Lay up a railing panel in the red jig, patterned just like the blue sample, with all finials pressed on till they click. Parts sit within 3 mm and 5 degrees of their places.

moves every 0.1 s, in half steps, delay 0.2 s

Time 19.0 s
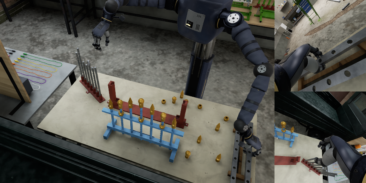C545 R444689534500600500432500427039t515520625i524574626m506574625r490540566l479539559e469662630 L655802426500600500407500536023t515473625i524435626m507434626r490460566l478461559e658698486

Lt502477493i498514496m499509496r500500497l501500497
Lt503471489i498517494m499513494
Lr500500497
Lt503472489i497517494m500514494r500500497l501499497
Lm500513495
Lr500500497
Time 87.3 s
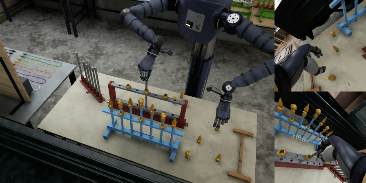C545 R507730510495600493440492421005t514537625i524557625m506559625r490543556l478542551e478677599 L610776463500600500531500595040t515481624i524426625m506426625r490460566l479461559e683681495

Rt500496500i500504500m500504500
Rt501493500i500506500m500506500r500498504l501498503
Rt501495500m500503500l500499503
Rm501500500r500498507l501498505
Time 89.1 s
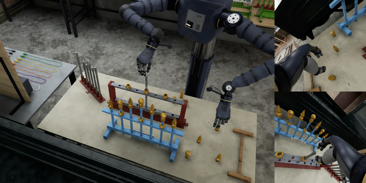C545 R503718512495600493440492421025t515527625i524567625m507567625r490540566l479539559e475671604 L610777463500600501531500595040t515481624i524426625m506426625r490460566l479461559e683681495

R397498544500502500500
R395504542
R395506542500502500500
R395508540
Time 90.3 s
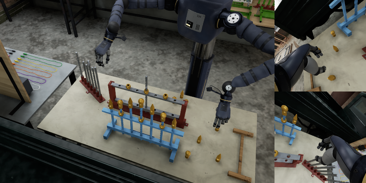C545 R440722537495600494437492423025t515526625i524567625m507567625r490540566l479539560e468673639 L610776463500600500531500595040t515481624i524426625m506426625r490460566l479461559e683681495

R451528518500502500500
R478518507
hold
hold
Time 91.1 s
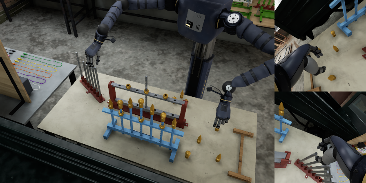C545 R426728542495600494436492424025t515526625i524567625m507567625r490540566l479539560e469675640 L610776463500600500531500595040t515481624i524426625m506426625r490460566l479461559e683681495

R500500498
hold
R500500500
hold
hold
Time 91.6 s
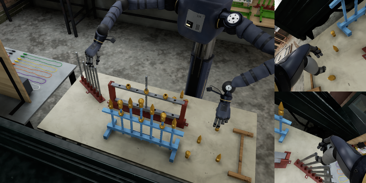C545 R426729542494600494436492424025t515526625i524567625m507567625r490540566l479539560e469675640 L610776463500600500531500595040t515481624i524426625m506426625r490460566l479461559e683681495

R500526500
R502550500
R502554500
R500538500
R500520502
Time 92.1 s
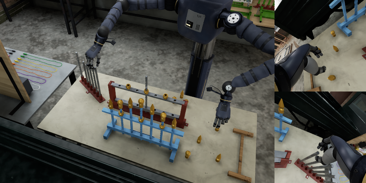C545 R426734542495600494436492424025t515526625i524567625m507567625r490540566l479539560e469678640 L610776463500600500531500595040t515481624i524426625m506426626r490460566l479461559e683681495

hold
hold
Rt500506500i500496500m500496500
Rt500507500i500495500
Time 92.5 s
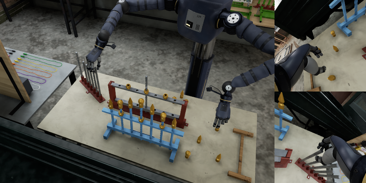C545 R425739542495600494436492424025t515526625i524567625m507567625r490540566l479539560e469680639 L610776463500600500531500595040t515481624i524426625m506426625r490460566l479461559e683681495

Ri500495500m500495500
R500500500t500506500i500494500m500495500
Rt500506500i500495500m500495500
Rt500506500i500494500m500495500
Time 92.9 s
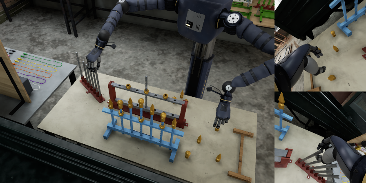C545 R426739542495600494436492424015t515532625i524563625m507563625r490540566l479539560e469680639 L610776463500600500531500595040t515481624i524426625m506426625r490460566l479461559e683681495

Ri500494499m500495500
Rt500503499i500498499m500499500
Rt501509497i499497499m500498499r500500499l500500499
Rt502515495i498495498m499496498r500500497l500500497
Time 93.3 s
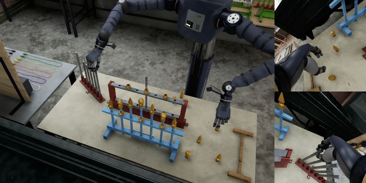C545 R426739542494600494436491424007t515536626i524558626m507558626r490540566l479539560e469680639 L610776463500600500531500595040t515481624i524426625m506426626r490460566l479461559e683681495

Rt502517494i498492498m499494497l501500497
Ri498491497r500500497
Ri498490497m500493497r500500497l501501497
hold
Rr500500497
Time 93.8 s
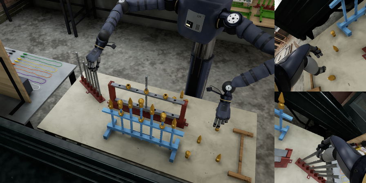C545 R426739542495600494436492424004t515539624i524558626m506558625r490540563l479539557e469680639 L610776463500600500531500595040t515481624i524426625m506426625r490460566l479461559e683681495

R500496500r500500497l500500498
R500478500
R500456500r500501497l500500498
R500438500
R502430502
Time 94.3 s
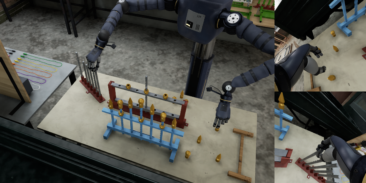C545 R426738542495600494436492424004t515538625i524558626m506558625r490540559l479540553e469679640 L610777463500600500531500595040t515481624i524426625m506426625r490460566l479461559e683681495

R502436502r500501499l500501499
R502446500
R506454502
R512454504r499501499l500501499
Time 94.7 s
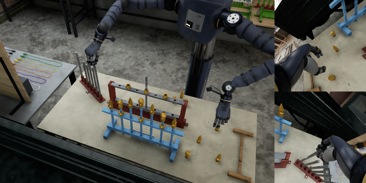C545 R426725542494600494436491424004t515538625i524558626m506558625r490541557l479540552e469675641 L610776463500600500531500595040t515481624i524426625m506426626r490460566l479461559e683681495

R524450507
R538446511
R553444514500498500500i498490496r500502499e503474526
R565446518500496500500e503474528
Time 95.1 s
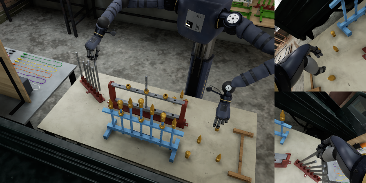C545 R428716543495600494436492424004t515538625i524558626m506557625r490542556l478541551e469671642 L610777463500600500531500595040t515481624i524426625m506426626r490460566l479461559e683681495

R577446519500496500500
R587444517500494500500
R593442515502490498500
R594442509502486498500
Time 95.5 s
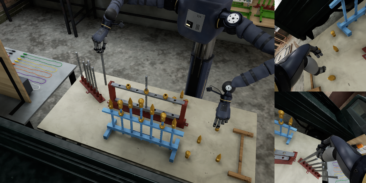C545 R441705546494600493438491422004t515538625i525557626m506557625r490543556l478542551e469666649 L610776463500600500531500595040t515481624i524426625m506426625r490460566l479461559e683681495

R594440503500482500500
R594440497500478500500
R592442489500472498500
R589448481500468498500
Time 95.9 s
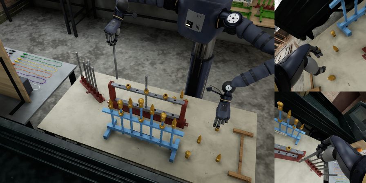C545 R461693548494600493445491417004t515538625i525557626m506557625r490543556l478542551e470663651 L610777463500600500531500595040t515481624i524426625m506426625r490460566l479461559e683681495

R589456473502466498500e499474464
R587464467502466500500e500472454
R585476457500468500500
R584486449498470498500
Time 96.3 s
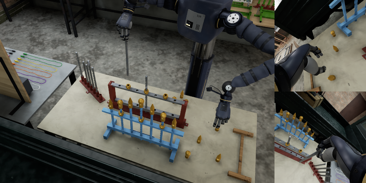C545 R480682544497600492465492407004t515538625i525557626m506557625r490543556l478542551e470658646 L610776463500600500531500595040t515481624i524426625m506426625r490460566l479461559e683681495

R582494441500472498500
R578498435500476500500
R572498430500484500500
R568498426498488500500
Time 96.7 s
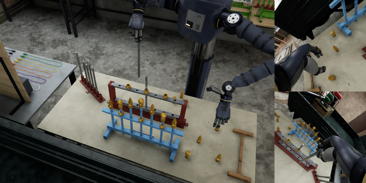C545 R498679534499600492487492401004t515538625i525557626m506557625r490543556l478542551e470655632 L610776463500600500531500595040t515481624i524426625m506426625r490460566l479461559e683681495

R562498426498492500500e523484419
R554498432e527482425
R544504440498498500500
R534512453
